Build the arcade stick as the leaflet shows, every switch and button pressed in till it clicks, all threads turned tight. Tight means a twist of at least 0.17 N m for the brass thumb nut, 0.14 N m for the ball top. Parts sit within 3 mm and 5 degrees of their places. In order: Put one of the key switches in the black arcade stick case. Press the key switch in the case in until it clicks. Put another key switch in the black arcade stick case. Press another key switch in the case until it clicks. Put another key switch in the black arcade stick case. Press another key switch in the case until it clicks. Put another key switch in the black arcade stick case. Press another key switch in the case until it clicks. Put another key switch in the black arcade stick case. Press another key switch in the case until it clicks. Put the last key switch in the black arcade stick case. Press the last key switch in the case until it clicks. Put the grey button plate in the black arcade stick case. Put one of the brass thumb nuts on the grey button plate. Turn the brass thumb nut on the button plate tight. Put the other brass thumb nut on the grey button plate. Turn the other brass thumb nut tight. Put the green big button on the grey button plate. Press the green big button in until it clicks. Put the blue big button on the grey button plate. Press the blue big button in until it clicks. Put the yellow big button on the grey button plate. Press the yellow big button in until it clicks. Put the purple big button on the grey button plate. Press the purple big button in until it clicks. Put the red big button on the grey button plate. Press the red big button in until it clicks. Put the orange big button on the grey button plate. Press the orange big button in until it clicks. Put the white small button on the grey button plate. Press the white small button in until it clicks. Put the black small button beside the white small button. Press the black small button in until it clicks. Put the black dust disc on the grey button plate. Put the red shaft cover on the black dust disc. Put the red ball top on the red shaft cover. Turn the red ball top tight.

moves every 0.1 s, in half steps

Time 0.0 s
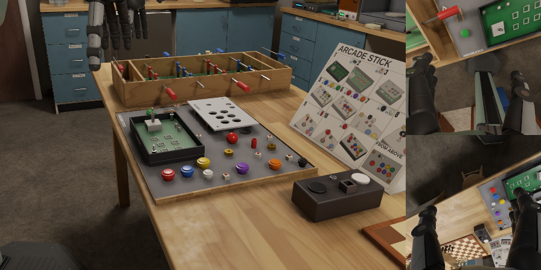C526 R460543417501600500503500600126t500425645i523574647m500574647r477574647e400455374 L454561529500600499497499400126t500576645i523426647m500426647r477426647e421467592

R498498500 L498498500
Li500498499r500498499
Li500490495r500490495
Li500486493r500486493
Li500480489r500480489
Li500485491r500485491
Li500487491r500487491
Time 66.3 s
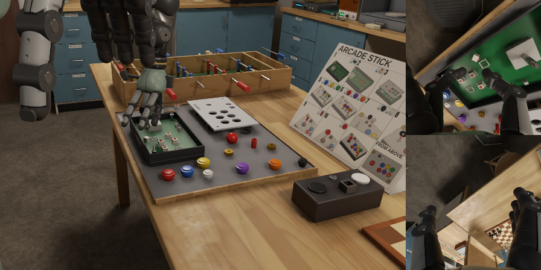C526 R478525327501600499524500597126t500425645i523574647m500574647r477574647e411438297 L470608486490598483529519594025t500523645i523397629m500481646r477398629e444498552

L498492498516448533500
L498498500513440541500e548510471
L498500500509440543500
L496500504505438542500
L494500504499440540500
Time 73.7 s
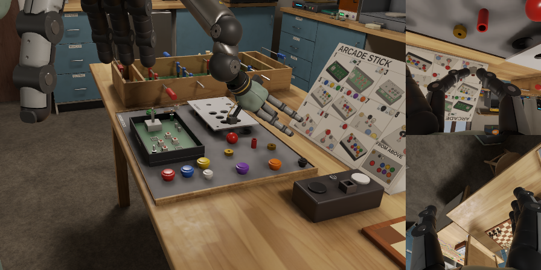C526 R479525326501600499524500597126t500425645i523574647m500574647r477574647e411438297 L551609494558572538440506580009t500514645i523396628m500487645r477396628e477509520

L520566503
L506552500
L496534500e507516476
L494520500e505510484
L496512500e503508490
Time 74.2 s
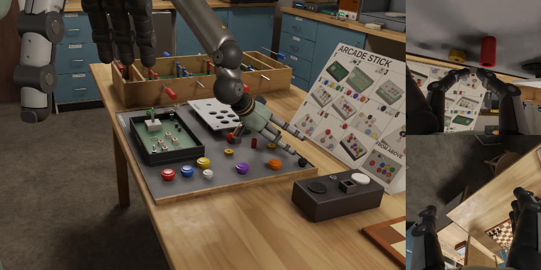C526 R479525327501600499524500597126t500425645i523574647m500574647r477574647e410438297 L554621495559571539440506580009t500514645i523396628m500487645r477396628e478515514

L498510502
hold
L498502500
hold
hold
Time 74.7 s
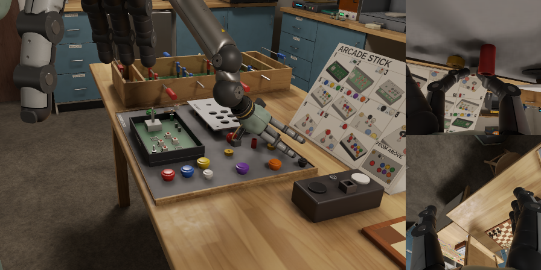C526 R479525326501600499524500597126t500425645i523574647m500574647r477574647e410438297 L554623495559571538441506580009t500514645i523396628m500487645r477396628e478516513

hold
Lt500507499m500496499
Lt500505498
Lt500505498m500496499
Lt500508499m500494500
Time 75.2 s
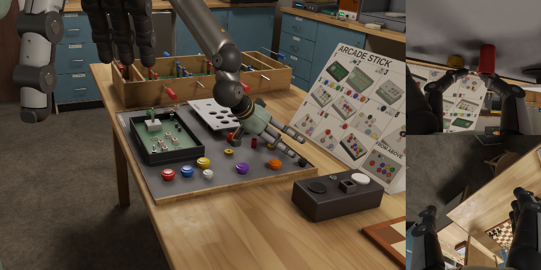C526 R479525326501600499524500597126t500425645i523574647m500574647r477574647e410438297 L554623495559571538441506580018t500519643i523396628m500483644r477396628e478516513

Lt500507501m500495502
Lt500505502m500497502
hold
Lm500500501
Lm500500501
Lt500501501
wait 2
L498476500t500502501
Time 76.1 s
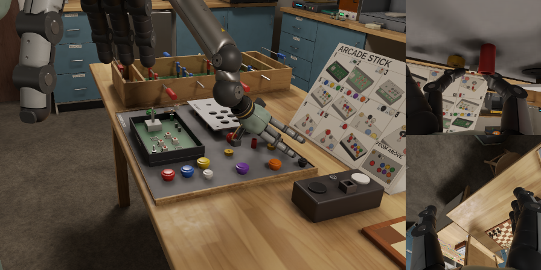C526 R478525326501600499524500597126t500425645i523574647m500574647r477574647e411438297 L553623495559571538441506580028t500524645i523396628m500479646r477396628e478516513

L498456500500500502500
L500454500495500510500t500501500
L500466502489500517500t500500499
L500478502484500525500t500499499
L502482502484500529500
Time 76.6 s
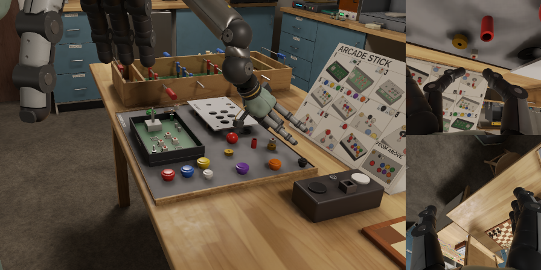C526 R478525327501600499524500597126t500425645i523574647m500574647r477574647e411438297 L554614495547582531440504580028t500525645i523396628m500479646r477396628e477510518

L502484500482502529500
L500486500482502529500
L500484502482500529500
L500482502482500531500
L500484502482502531500
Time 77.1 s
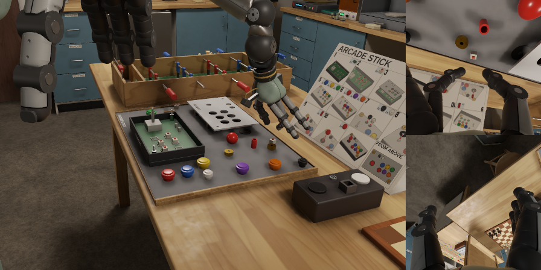C526 R478525327501600499524500597126t500425645i523574647m500574647r477574647e410438297 L554611495523596515440501580028t500525645i523396628m500479646r477396628e479507516

L502486502484502531500
L502488500484500527500
L500488500487500523500
L498490500489500517500
L498490500493500514500
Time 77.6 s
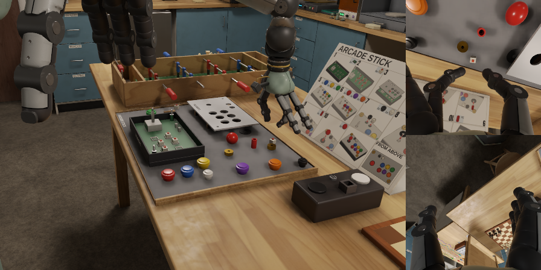C526 R479525326501600499524500597126t500425645i523574647m500574647r477574647e410438297 L554609495501600502440499580028t500525645i523396628m500479646r477396628e485506504

hold
hold
L494498500500500500500
hold
Lt500501500i500501501m500497500r500501501
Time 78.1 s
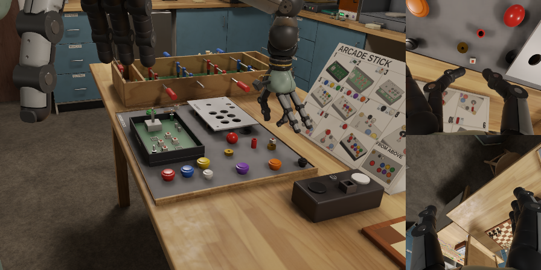C526 R478525327501600499524500597126t500425645i523574647m500574647r477574647e410438297 L553608494499600501441499580028t500525645i523396628m500479646r477396628e487507500

Lt500505500m500494500
L496498500t500508500m500490500
Lt500511500m500489500
Lt500512500m500488500
Lt500512500m500488500
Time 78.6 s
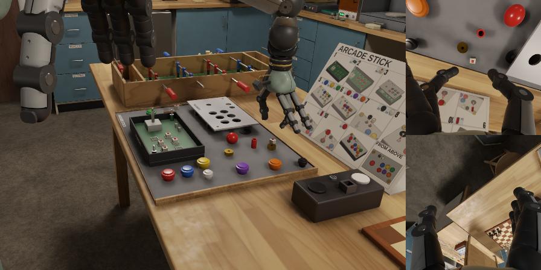C526 R479525326501600499524500597126t500425645i523574647m500574647r477574647e410438297 L554609494499600501441499580053t500536645i523397629m500465647r477397629e487507500

Lt500513500m500488500
Lt500513500m500488500
Lt500513500m500488500
Lt500513500m500488500
Lm500488500
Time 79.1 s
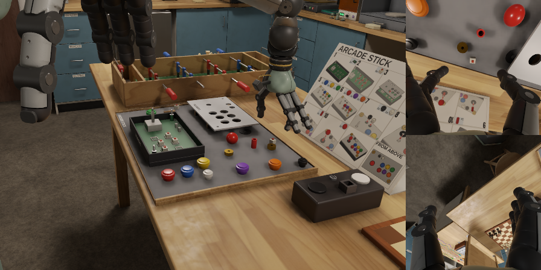C526 R479525326501600499524500597126t500425645i523574647m500574647r477574647e410438297 L554609495499600501441499580088t500554645i523397629m500447647r477397629e487507500

Lt500513500m500488500
Lm500489500
Lt500514500m500489500
Lt500511500m500491500
Lt500509500m500492499
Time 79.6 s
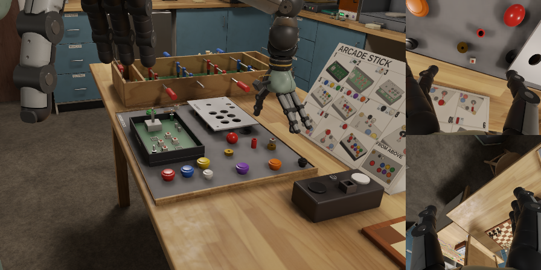C526 R479525326501600499524500597126t500425645i523574647m500574647r477574647e410438297 L554609495499600501441499580122t500570646i523397629m500430647r477397629e487507500

Lm500495500
hold
Lt500503499
hold
L496490500t500496500m500504500
L496476500498500498500t500492500m500507500
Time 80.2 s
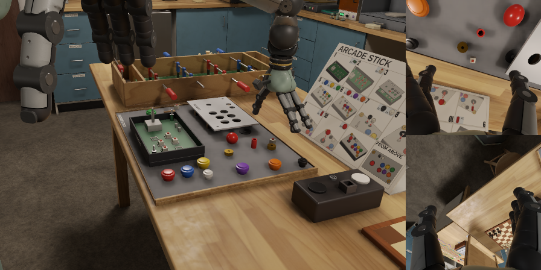C526 R479525326501600499524500597126t500425645i523574647m500574647r477574647e410438297 L554607494499600501441499580125t500572645i523397629m500429647r477397629e487506500

L498480500496500498500t500489500m500510500
L500502502492500496500t500490500m500510500
L502520502492500496500t500492500m500510500
L500528502t500494499m500510499
L498522498t500494499m500511499
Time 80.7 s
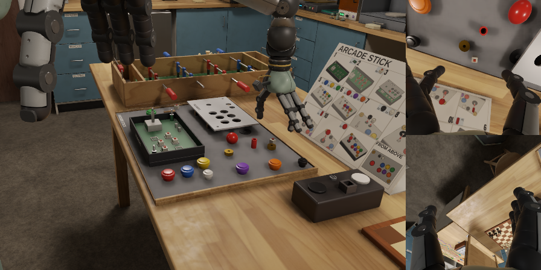C526 R479525327501600499524500597126t500425645i523574647m500574647r477574647e410438297 L555610495502600496440504580097t500559645i523397629m500445647r477397629e486508502

L496510498t500494500m500511500
Lt500493500m500511500
Lt500493500m500511500
Lt500492500m500511500
Lt500492500m500512500
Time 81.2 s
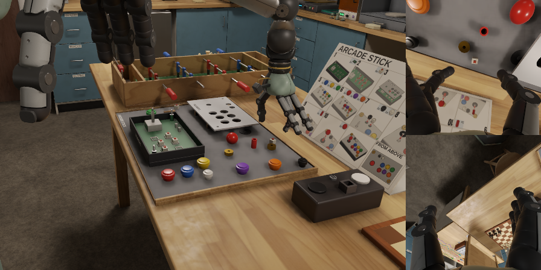C526 R478525327501600499524500597126t500425645i523574647m500574647r477574647e410438297 L555611495502600496441504580072t500550645i523397629m500461646r477397629e486508501

Lt500491500m500512500
Lt500491500m500512500
L494496500t500491500m500512500
Lt500491500m500510500
Lt500490500m500505500
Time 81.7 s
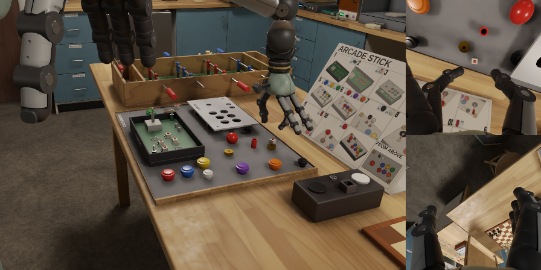C526 R479525326501600499524500597126t500425645i523574647m500574647r477574647e410438297 L555611495502600496441504580043t500539645i523397629m500477647r477397629e486508502

Lt500489500m500504500
Lt500488500
Lt500488499
Lt500497499i500501501m500506499r500501501
Lt500493498i500504503m500513496r500503503
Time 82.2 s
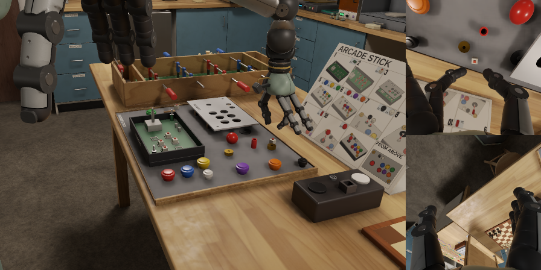C526 R479525326501600499524500597126t500425645i523574647m500574647r477574647e410438297 L555611495502600496441504580026t500526645i523398629m500482646r477397629e486508502

Lt500497500i500501500m500499500r500501500
L494498500t500497500m500501500
L494500500t500498501i500497498m500493502r500498498
Li500498499
L496498498m500496501
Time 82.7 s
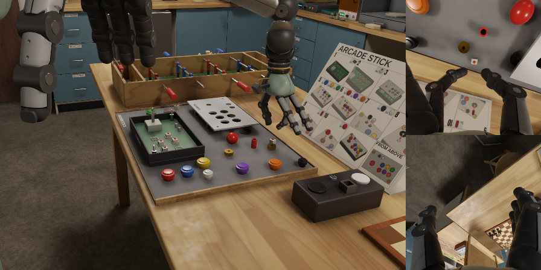C526 R479525327501600499524500597126t500425645i523574647m500574647r477574647e410438297 L554611495502600496440504580023t500522645i523397629m500482646r477397629e485509502

hold
hold
L496514500
L496532500
L496540500
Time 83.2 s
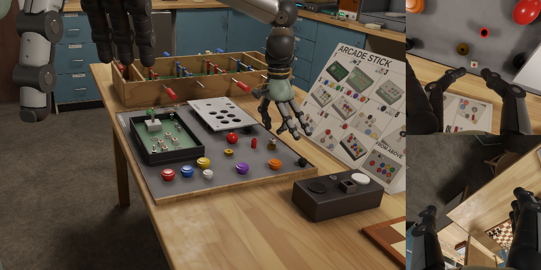C526 R478525327501600499524500597126t500425645i523574647m500574647r477574647e410438297 L554616495502600496440504580023t500522645i523397629m500480647r477397629e486511499

L496540500
L496534500e503524456
L496524498500500498500e500520464
L496508498e500516474
Le499510484
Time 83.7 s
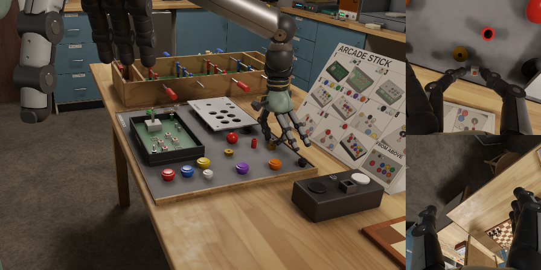C526 R479525326501600499524500597126t500425645i523574647m500574647r477574647e410438297 L555623495502600496440504580023t500522645i523397629m500480647r477397629e486517490

L494498500
hold
hold
hold
hold
L492496501
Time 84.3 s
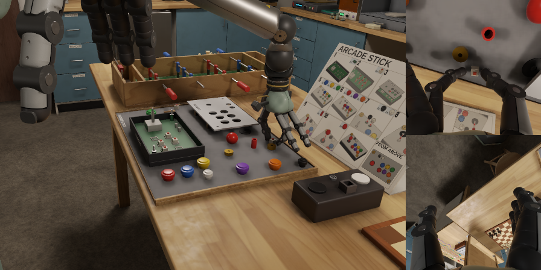C526 R479525326501600499524500597126t500425645i523574647m500574647r477574647e410438297 L555624495502600496440504580023t500522645i523397629m500480647r477397629e486517489

hold
hold
hold
hold
Lt500496500m500504500
L492498499t500494500m500505500
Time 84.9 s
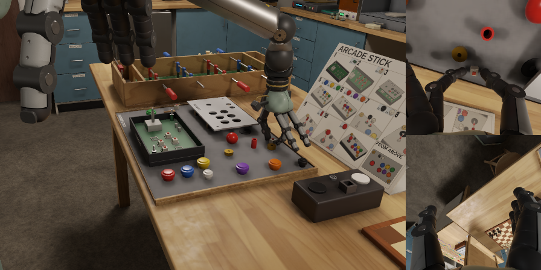C526 R479525326501600499524500597126t500425645i523574647m500574647r477574647e410438297 L554624495502600496440504580021t500520645i523397629m500482647r477397629e486517490

Lm500505500
Lt500494500m500505500
Lt500494500m500505500
Lt500494500m500505500
Lt500496498m500505498
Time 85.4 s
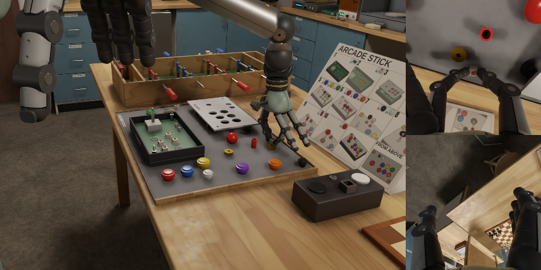C526 R478525326501600499524500597126t500425645i523574647m500574647r477574647e410438297 L554624495502600497440504580011t500515646i523397629m500486648r477397629e486517490

L494496498t500491496i500503502m500514494r500505504
L492482499t500486493i500506505m500522488r500506505
L488464501t500485493i500508507m500524488r500506505
L474446502t500484493i500506505m500524488r500506505
L460434499500502502500i500505503r500506505
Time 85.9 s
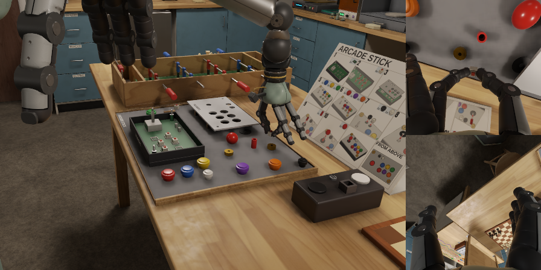C526 R479525326501600500524500597126t500425645i523574647m500574647r477574647e410438297 L552615495503600497441504580008t500514645i523407637m500488646r477405635e484512503

L442444500500524502500i500504503r500507505
L428470495500554500500i500503502r500507504
L410490494500570500500r500507504
L396496491500572502500r500507504
L390498493500568502500r500507504
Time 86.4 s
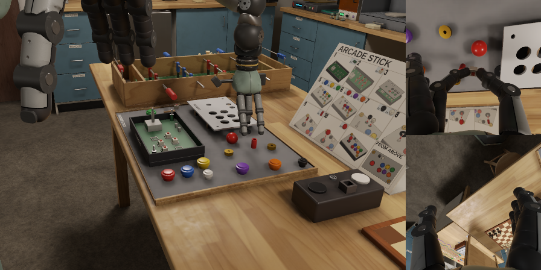C526 R479525327501600500524500597126t500425645i523574647m500574647r477574647e411438297 L530609494501600497489503599008t500513645i523411640m500488646r477415642e473504526

L388498493500568502500i500501501r500507504
L390498493498568502500
L388498493498568502500
L390498491500566500500i500500499r500502501
L390500491500566500500
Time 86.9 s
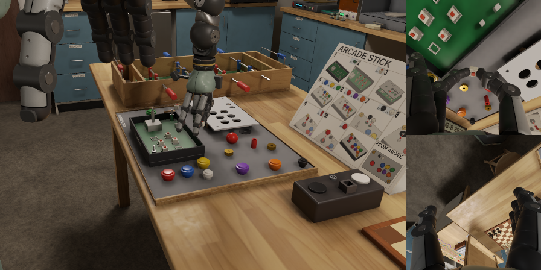C526 R479525327501600499524500597126t500425645i523574647m500574647r477574647e411438297 L501609492499600498551503586008t500513645i523414642m500488646r477421645e460501540

L388500493500568502500
L392498493500566502500
L396498493500564500500
L402500494500560500500
L428508495500544502500
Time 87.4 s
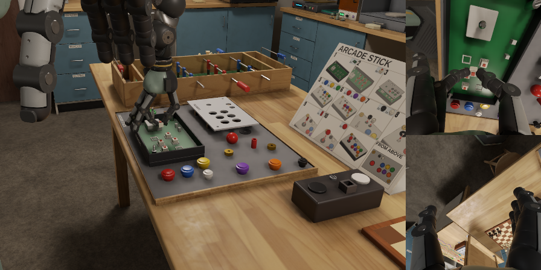C526 R478525327501600499524500597126t500425645i523574647m500574647r477574647e411438297 L474609490497600500590503543008t500513645i523416643m500488646r477421645e450500548

L458518497500524502500
L482516499
L494506498500502500500
hold
hold
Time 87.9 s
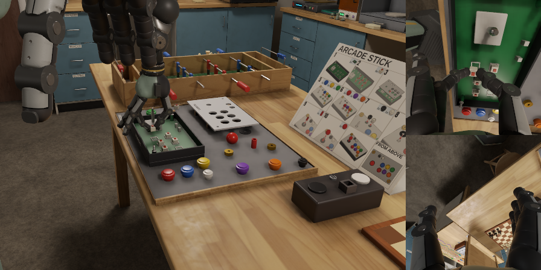C526 R479525327501600499524500597126t500425645i523574647m500574647r477574647e411438297 L470612490496600500593503536008t500513645i523416643m500488646r477421645e450501548

hold
hold
L500500500
L502500498
L502500498
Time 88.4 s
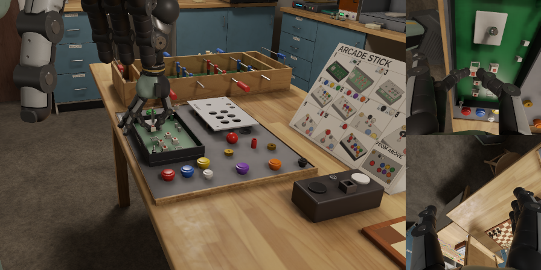C526 R479525327501600499524500597126t500425645i523574647m500574647r477574647e411438297 L471612490496600500593504536008t500513645i523416643m500488646r477421645e450501548

hold
hold
hold
L500512500500504500500
L500524500500508500500
L500524498
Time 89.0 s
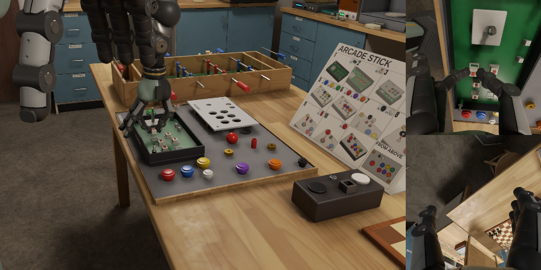C526 R478525327501600499524500597126t500425645i523574647m500574647r477574647e411438297 L471615490496600500594504533008t500513645i523416643m500488646r477421645e451502547

L500516496
L498510494
L498508494
L500506498
L498502500
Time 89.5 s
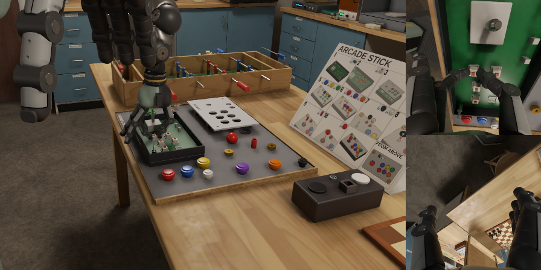C526 R479525327501600499524500597126t500425645i523574647m500574647r477574647e411438297 L471618489496600500594504533008t500513645i523416643m500488646r477421645e452504546

hold
hold
Lt500488495i500496498m500518492
L498498500t500496499i500499499m500507498
Lt500501500i500501500m500499500
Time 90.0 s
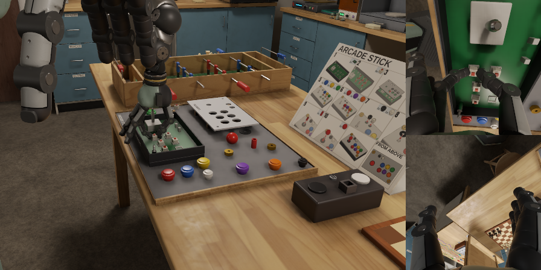C526 R479525327501600499524500597126t500425645i523574647m500574647r477574647e411438297 L471618489496600500594504533009t500514645i523415643m500487647r477421645e452504546

Li500501501
L498498498t500501500
L498494498m500500499
L498480500t500503500i500498499m500497500r500496498
L498468500t500506500i500492495m500495500r500489494
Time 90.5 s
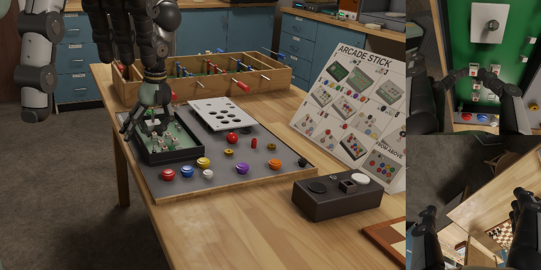C526 R479525327501600499524500597126t500425645i523574647m500574647r477574647e411438297 L472615489496600500594504533014t500517645i523414642m500484646r477420644e452503546

L496470498498492500500i500488491m500495500r500486492
L496480496498480504500t500503500i500491494m500497500r500487491
L496488494498472506500i500489491m500499500r500488492
L496496494498468506500r500490492
L496498496498468506500i500494495r500492494
